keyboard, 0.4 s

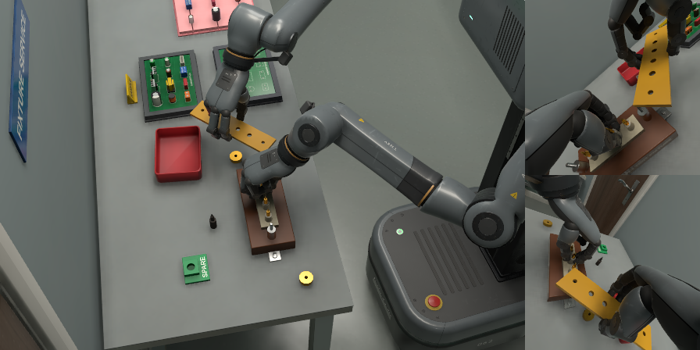R -97 1159 974, 1 100 1, -57 2 -82, 39, tips 17 19 123, 26 74 124, 6 74 124, -14 43 57. L -33 1202 840, 1 100 0, 99 -1 11, 4, tips 17 -36 124, 24 -58 124, 6 -56 125, -14 -43 56. Camera 1265, -2 81 59, 100 3 0

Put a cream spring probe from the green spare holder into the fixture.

R> x15 L> f6 x4 thumb 0 -3 -2 index 0 2 -1 middle 0 1 -1
